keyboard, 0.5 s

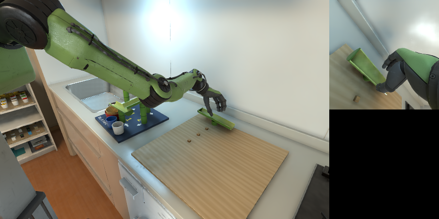R 244 443 776, 28 90 -33, 77 0 63, 50, tips 15 14 125, 21 79 125, 4 79 125, -12 80 122. Base. Camera 532, -1 48 88, 100 3 0

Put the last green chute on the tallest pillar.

> f8 w1 q1
